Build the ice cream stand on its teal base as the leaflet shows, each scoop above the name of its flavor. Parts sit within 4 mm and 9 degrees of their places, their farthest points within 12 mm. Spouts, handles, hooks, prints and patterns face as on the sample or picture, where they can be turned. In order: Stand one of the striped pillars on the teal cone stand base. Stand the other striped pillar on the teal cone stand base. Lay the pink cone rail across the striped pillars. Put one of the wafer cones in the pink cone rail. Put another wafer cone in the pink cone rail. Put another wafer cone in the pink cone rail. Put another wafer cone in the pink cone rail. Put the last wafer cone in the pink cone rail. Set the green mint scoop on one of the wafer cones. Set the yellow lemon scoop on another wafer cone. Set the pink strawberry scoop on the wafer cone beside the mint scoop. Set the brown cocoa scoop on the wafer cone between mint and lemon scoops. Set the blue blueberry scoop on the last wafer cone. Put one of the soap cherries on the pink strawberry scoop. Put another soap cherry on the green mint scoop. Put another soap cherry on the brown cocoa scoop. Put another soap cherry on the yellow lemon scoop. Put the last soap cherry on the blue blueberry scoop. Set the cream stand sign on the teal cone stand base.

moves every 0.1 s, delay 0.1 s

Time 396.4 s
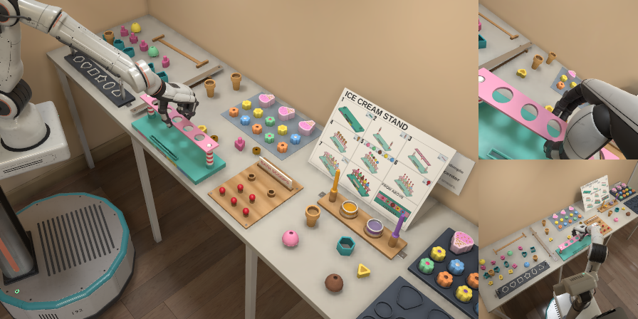C545 R440768574498600501575500566050t521529676i534600678m509601677r485561579l469560572e333650558

Rt500499500i500502500m500502500
Rt500499500i500502500m500502500
Rt500498500i500502500m500502500
Rt500495500i500506500m500506500r500498505l501497503
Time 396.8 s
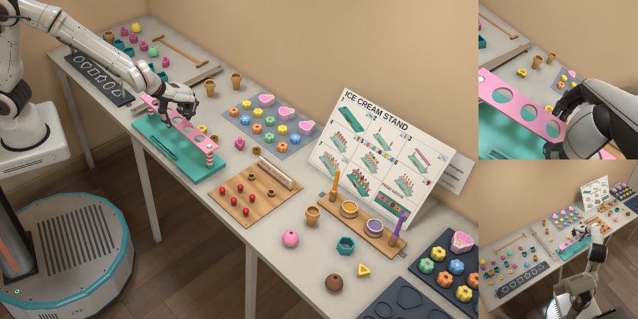C545 R440768574498600502575500566056t521526677i534603678m509603678r485561579l469560572e333650558

Rt500497500l500498504
Rr500497509l501497508
Rt500501500r500499506l501499505
R499499500r500500505
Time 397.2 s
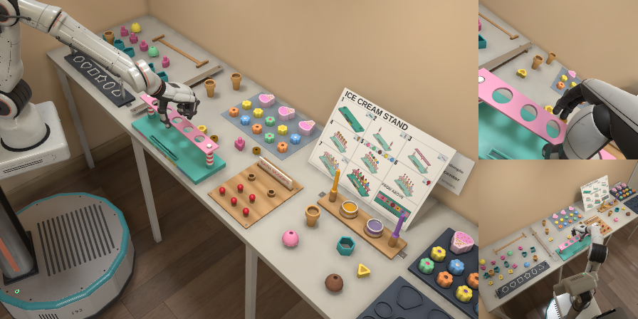C545 R440768574498600502575500566065t521523677i534609678m509609678r485558587l469556579e333650558

Rr500500503l501500502
R499496500r500500503l500500502
R499491500r500500503l500500502
R499487500r500499502l501500502
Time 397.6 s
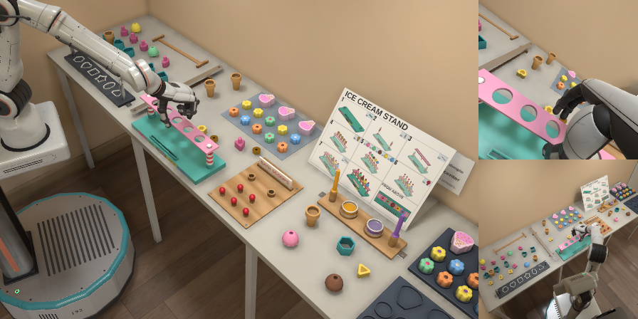C545 R440767574498600502575500566064t521524677i534609678m509609678r486558592l469556582e332650558

R499485500l501500502
R500489500r500499501
R500495500l500499501
R499499500
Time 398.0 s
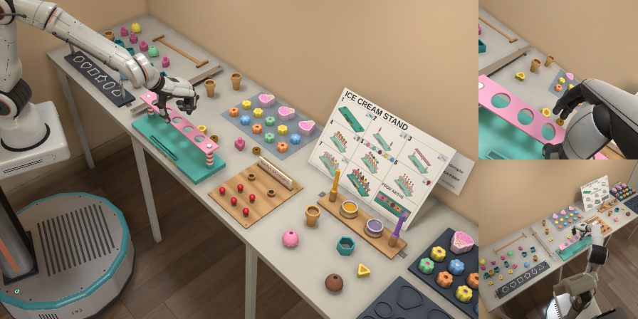C545 R440762574498600501575500566064t521524677i534609678m509609678r486557594l470556584e330649558

hold
Rl501500500
R501497498t500506500i500495500m500495500
R504492494t500511500i500489500m500489500
R511491485t500512500i500488500m500488500
R520494475t500511500i500488500m500488500
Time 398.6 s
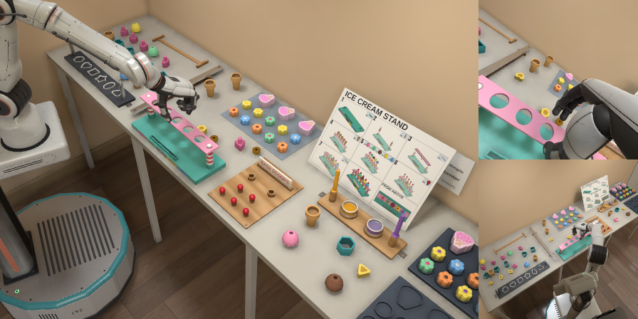C545 R441761573498600501575500566053t521529677i534603678m509604678r486557594l470555584e330649558

R527498467500500499500t500510500i500495500m500495500
R530499464t500503500i500495500m500495500
R530499463500500499500t500503500i500497500m500496500
R530499463500500498500t500507498i499495499m500495499r500500499l500500499
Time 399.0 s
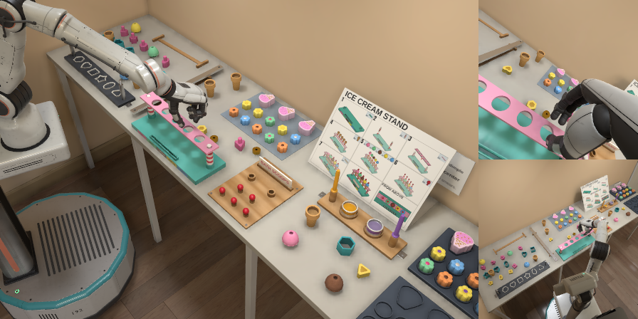C545 R452760559499600502575500566030t521541677i534593678m509593678r486557594l470555584e340653553

R530500463t500501500i500499500m500499500r500501500l501500500
R529502465499500498500t500506498i500497499m500497499r500500499l500500499
R524506472t501512497i499494499m500494498r500500496l501501497
R515511482t500498501i500501501m500501501r500500501l500500501
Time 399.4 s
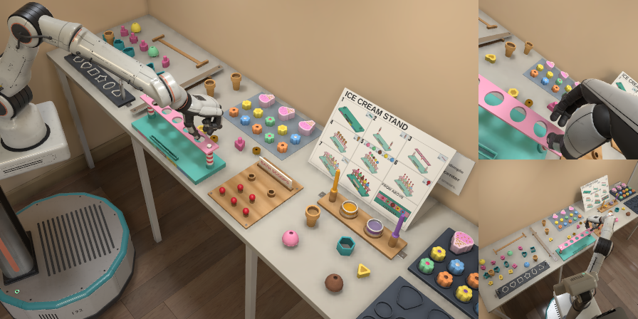C545 R466760543500600502575499567022t521545676i534589678m509589677r486557594l470555584e352661546

R506514491r500500502
R500514497i501504501m500504501
R496513501
R495513501
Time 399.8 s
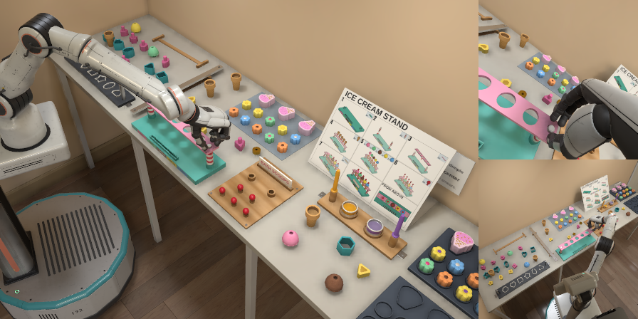C545 R471766538500600502575499566024t521544677i534590678m509589678r486557594l470555585e358666542

R495514501
hold
R497511501
R498506501i500499500
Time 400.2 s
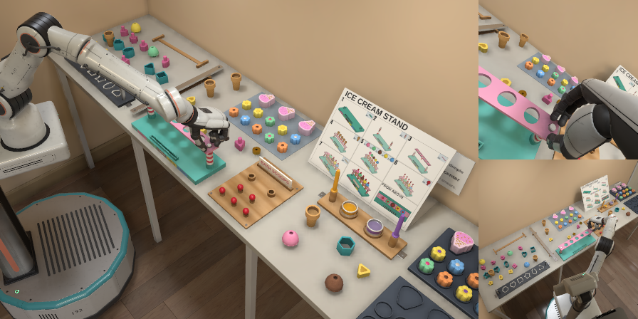C545 R470767538502600502575497566025t521543677i534590678m509589678r486557594l470555585e357666542

R499500501
R499492501
R499486501
R499483501
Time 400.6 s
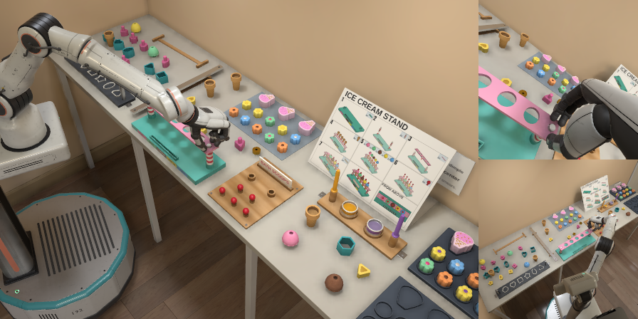C545 R470766538501600502575498566025t521543677i534589678m509589678r486557594l470555585e357666543

R499489500
R499495500
hold
hold
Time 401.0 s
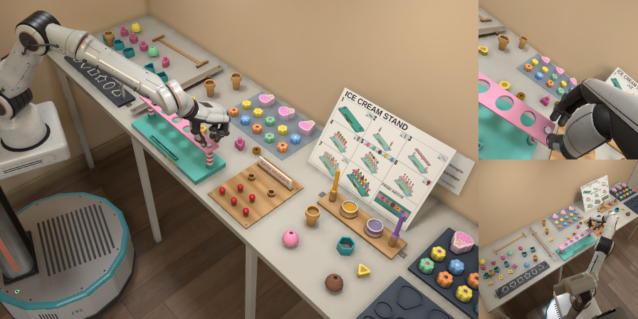C545 R471761538501600501575498566025t521543677i534589678m509589678r486557594l470555585e356665543

hold
R494493506
R488489513
R478490524
R469496534
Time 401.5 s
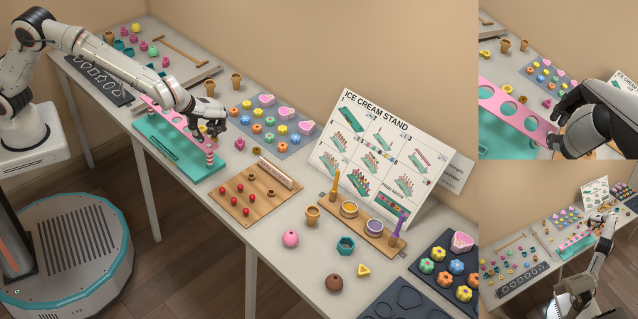C545 R467759542501600501575498566025t521543677i534589678m509589678r486557594l470555585e353662545

R464498540
R463499541
R464499541
R464499542
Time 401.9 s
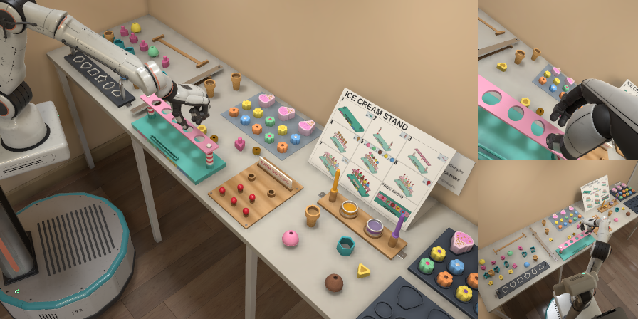C545 R452758559502600501575498566025t521543677i534589678m509589678r486557594l470555585e339653553

R463499542
R463499541
R463499541
R464499542501500500500
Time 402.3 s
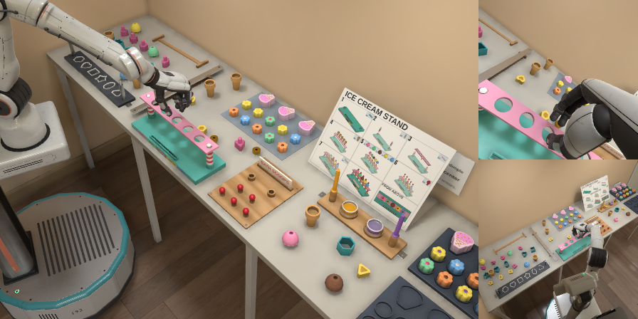C545 R434758580502600501575498566025t521543677i534589678m509589678r486557594l470555585e320646560

R463500542
R463500541
R463500541
R465501539
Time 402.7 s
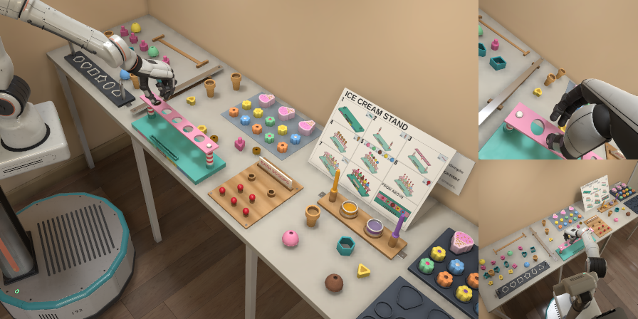C545 R419758596502600501575498566025t521543677i534589678m509589678r486557594l470555585e308645562

R472506532
R480511523
R490515512
R495517503
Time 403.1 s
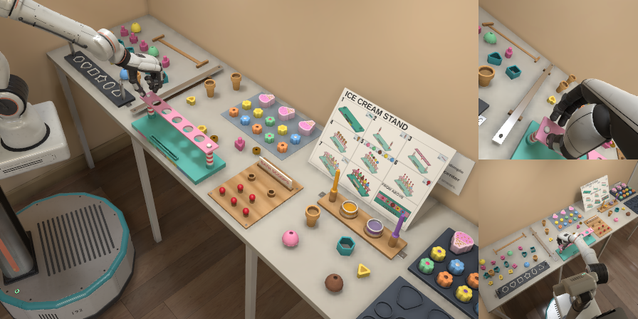C545 R408762608502600500575498566025t521543677i534589678m509589678r486557594l470555585e300645561

R498516498
R498515498
R499510498
hold
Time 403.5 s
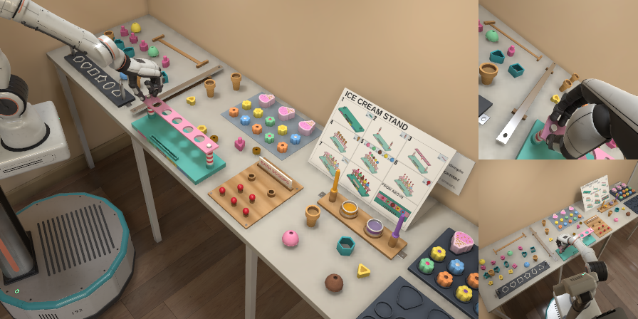C545 R408767609502600502575497566026t521542677i534589678m509589678r486557594l470555585e303645561

R500503499
R501498499
R501490500t500501499
R502483500
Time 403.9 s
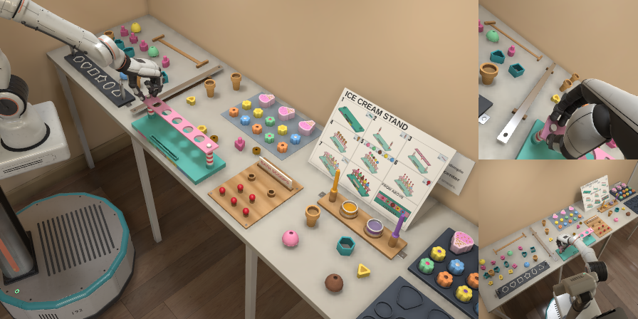C545 R408766608502600501575498566025t521543677i534589678m509589678r486557594l470555585e303645561

R501483500
R500488499t500499500
R500493499
hold
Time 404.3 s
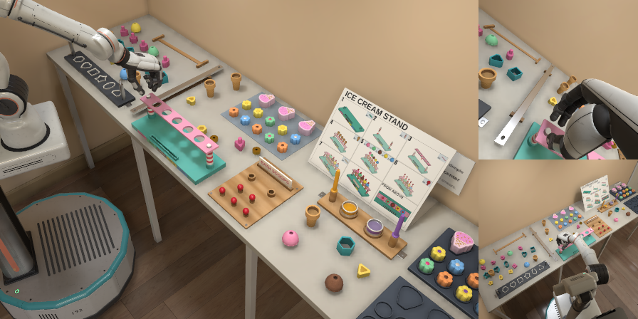C545 R408760608502600501575498566024t521543676i534589678m509589678r486557594l470555585e299645561

hold
hold
hold
R497493506t500496500i500504500m500504500
R493487514t500491500i500510500m500510500
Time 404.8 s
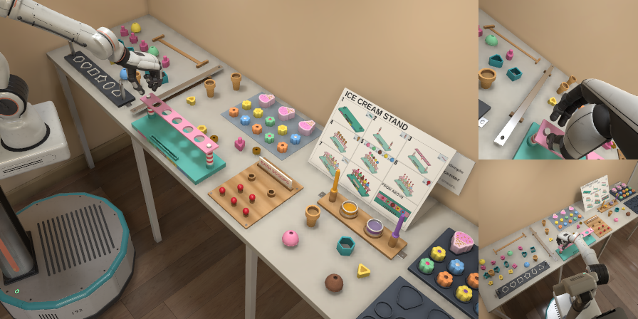C545 R408760609502600501575498566025t521543676i534589678m509590678r486557594l470555585e299645561

R486488527t500486500i500514500m500514500
R480492539t500484500i500516500m500516500
R477496547t500483500i500517500m500517500
R477500548t500486500i500514500m500514500
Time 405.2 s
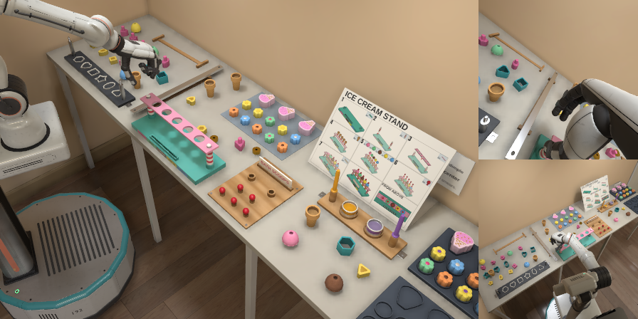C545 R401755622502600500575498566060t521526676i534607678m509607678r486557594l470555585e295645558

R476502549
R476503549501500501500
R476503549
R476503549
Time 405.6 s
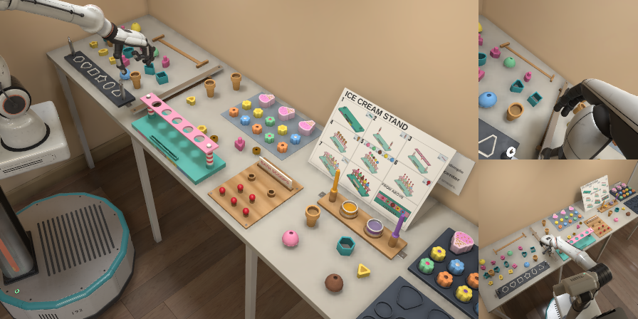C545 R391756644502600499575499566082t521515676i534618678m509618678r486557594l470555585e298645558

R476503549
R476504549502500501500
R476504548
R476504547
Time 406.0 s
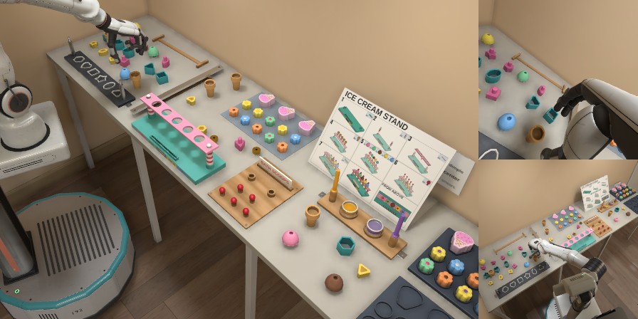C545 R381758665502600500575499566082t521515676i534618678m509618678r486557594l470555585e305645564

R477504547501500501500
R477504548
R477503547
R477503547
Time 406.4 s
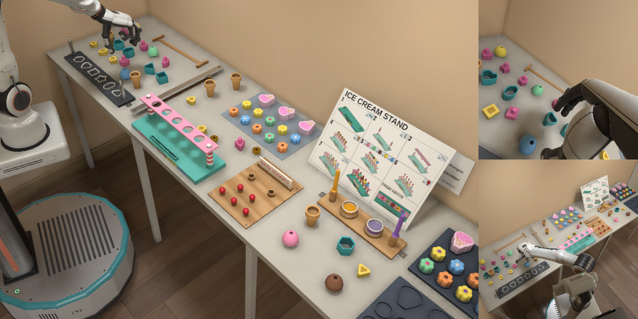C545 R370760687501600500575499566082t521515676i534618678m509618678r486557594l470555585e310646576

R477503547
R477503547
R477503546
R477503546501500501500
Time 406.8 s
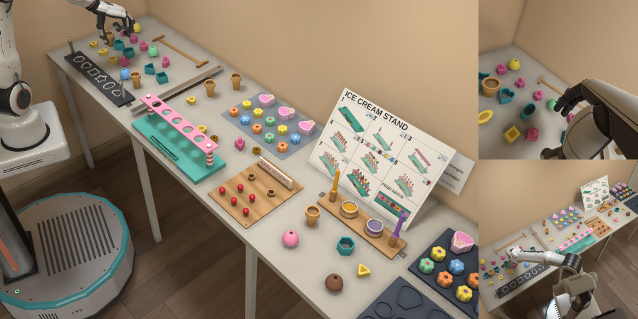C545 R360761708501600500575499566082t521515676i534618678m509618678r486557594l470555585e312650592

R477503548
R478502547
R477503547
R477504546
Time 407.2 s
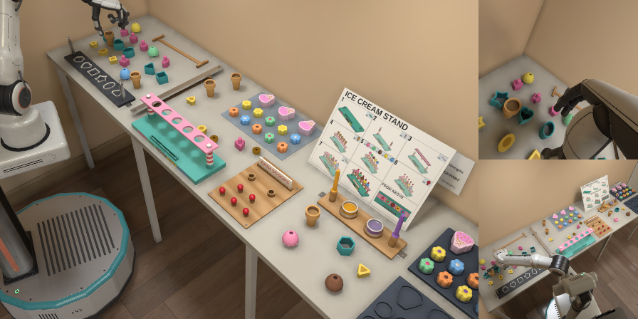C545 R349763730500600499575500566082t521515676i534618678m509618678r486557594l470555585e311658608

R478505544
R480505542
R486507530
R491507518
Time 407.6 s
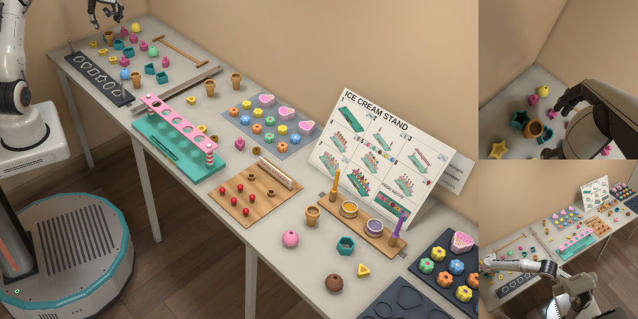C545 R340766749500600499575500566082t521515676i534618678m509618678r486557594l470555585e309670623

R496503507
R499500501
hold
hold
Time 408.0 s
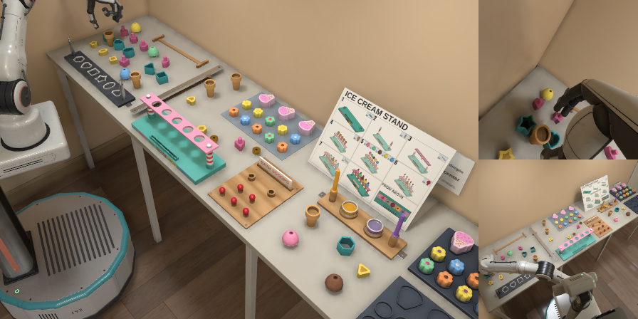C545 R338768753501600500575500566082t521515676i534618678m509618678r486557594l470555585e308674628

hold
hold
R500498498
hold
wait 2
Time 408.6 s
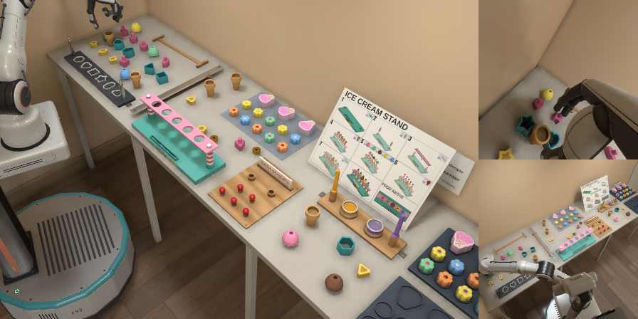C545 R338768752500600500575499566082t521515676i534618678m509618678r486557594l470555585e308674627

R500505499t500507500i500495500m500495500
R500512499500500501500
R500520499i500495500m500495500
R500523499t500504500i500495500m500495500
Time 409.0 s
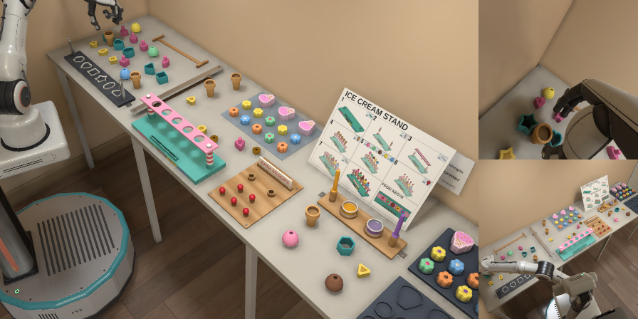C545 R338771753500600500575500566072t521521676i534614678m509614678r486557594l470555585e308675628

R500522499t500503500i500495500m500495500
R500517499t500503500i500495500m500495500
R499513499t500503500i500495500m500495500
R499509499t500503500i500495500m500496500
